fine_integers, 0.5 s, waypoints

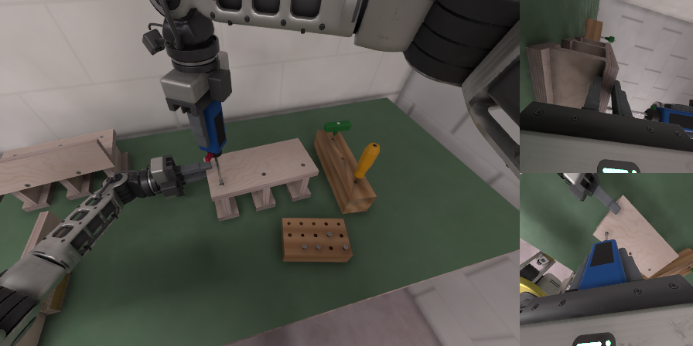R 433 94 275, 0 1 -100, 94 -33 0, 42. L 487 137 107, 30 -95 0, 0 0 100, 18. Base. Head 0 50. Camera 114 0 535, 65 1 -76, 1 -100 0
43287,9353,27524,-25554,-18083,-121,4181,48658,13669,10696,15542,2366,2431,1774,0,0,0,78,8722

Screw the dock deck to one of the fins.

43542,9131,25185,-25960,-17782,-23,3165,48652,13667,10219,15649,2434,2479,36,-8,-4,-1,97,8720
